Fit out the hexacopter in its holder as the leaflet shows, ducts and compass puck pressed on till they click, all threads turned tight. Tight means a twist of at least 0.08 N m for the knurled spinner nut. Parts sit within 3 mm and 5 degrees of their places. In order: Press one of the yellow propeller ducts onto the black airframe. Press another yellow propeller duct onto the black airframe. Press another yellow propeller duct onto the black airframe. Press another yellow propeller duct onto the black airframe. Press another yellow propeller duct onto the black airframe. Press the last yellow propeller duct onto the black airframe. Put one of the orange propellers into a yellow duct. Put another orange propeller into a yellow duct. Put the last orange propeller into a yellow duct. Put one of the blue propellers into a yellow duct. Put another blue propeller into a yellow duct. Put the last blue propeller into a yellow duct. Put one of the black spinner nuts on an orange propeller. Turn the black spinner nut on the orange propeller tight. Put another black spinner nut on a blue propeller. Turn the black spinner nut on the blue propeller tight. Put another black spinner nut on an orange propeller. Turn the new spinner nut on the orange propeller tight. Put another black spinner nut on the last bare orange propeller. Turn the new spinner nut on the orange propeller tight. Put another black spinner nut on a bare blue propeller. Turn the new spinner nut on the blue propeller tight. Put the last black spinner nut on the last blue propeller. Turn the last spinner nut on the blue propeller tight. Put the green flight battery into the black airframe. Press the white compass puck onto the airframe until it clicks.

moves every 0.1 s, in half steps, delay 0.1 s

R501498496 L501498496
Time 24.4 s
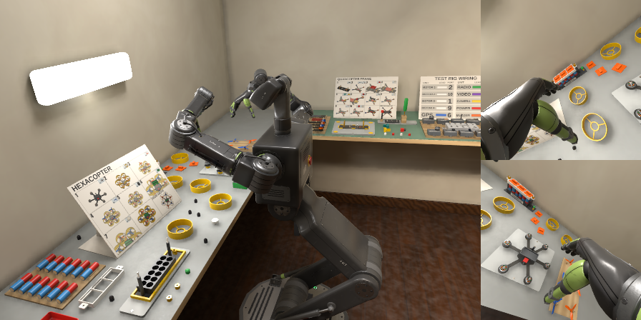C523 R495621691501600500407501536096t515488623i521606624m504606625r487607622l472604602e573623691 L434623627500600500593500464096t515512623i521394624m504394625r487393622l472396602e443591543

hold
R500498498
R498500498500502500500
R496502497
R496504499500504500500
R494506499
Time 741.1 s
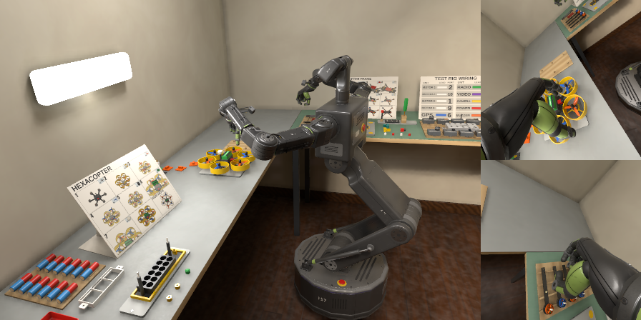C523 R590641791500600500441500581011t517529606i518565608m506544574r490540566l479539559e676621775 L490638649500600500477500403084t515502624i524404625m507404626r490460566l479461560e515617566

done
